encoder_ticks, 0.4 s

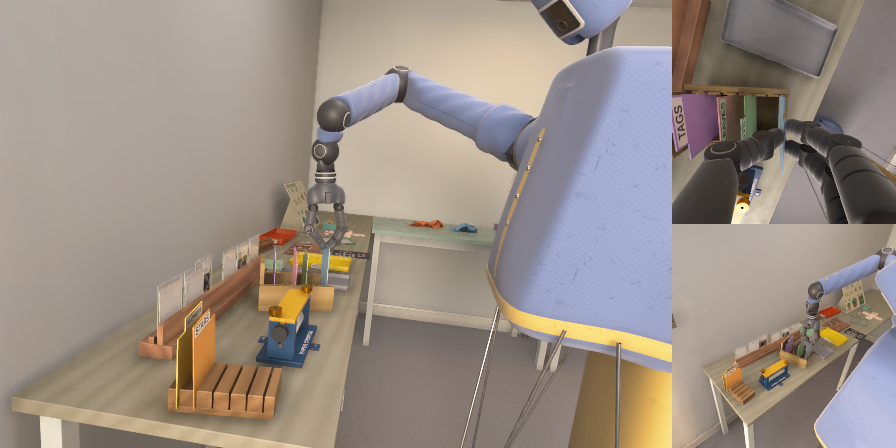R joints 119 37 -122 125 -70 15 -33, 603 -200 182, -8 -6 -100, -90 -43 10, 0, tips 0 -10 176, 15 9 177, -15 10 178. Torso joints 705. Camera 299 844 428, 25 -95 -17, -96 -27 9
3406,2471,658,3469,1249,2222,1669,0,0,-10,176,15,9,177,-15,10,178,705

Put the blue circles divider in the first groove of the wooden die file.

3390,2467,649,3488,1265,2165,1693,0,0,1,171,15,0,173,-15,1,174,706
